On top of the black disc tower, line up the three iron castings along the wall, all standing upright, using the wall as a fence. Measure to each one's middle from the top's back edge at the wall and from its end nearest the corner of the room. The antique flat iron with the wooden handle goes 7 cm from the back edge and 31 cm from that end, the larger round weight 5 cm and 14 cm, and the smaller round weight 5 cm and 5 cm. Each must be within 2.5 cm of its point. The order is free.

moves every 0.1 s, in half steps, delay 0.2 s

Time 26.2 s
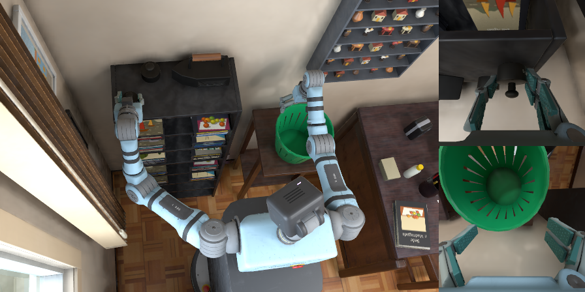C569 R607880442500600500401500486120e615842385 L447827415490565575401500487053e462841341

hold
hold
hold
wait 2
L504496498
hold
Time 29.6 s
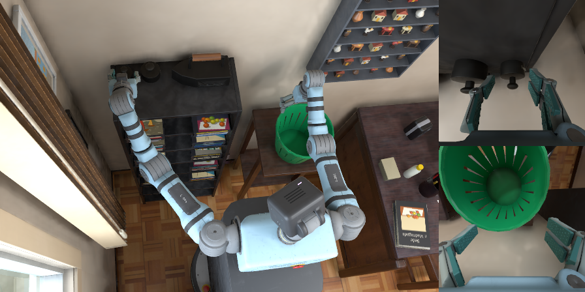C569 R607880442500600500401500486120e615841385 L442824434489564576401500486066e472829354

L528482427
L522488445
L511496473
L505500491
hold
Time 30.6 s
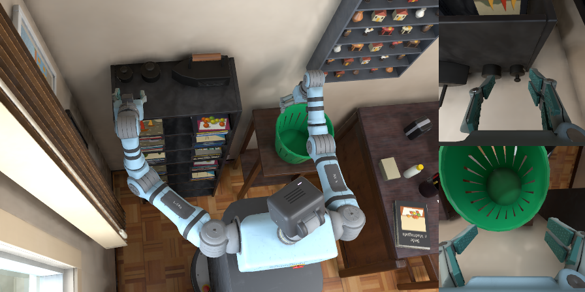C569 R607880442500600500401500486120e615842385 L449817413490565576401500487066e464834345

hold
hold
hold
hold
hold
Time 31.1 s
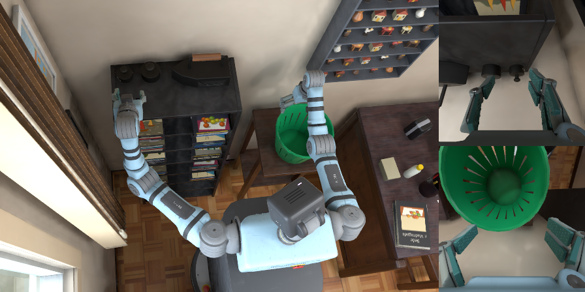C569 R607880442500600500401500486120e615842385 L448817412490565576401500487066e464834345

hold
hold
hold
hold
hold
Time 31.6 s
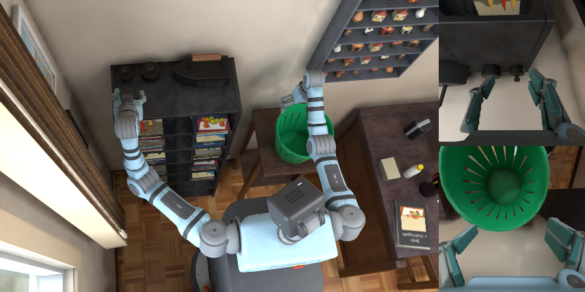C569 R607880442500600500401500486120e615842385 L448817412490565576401500487066e464834345

done
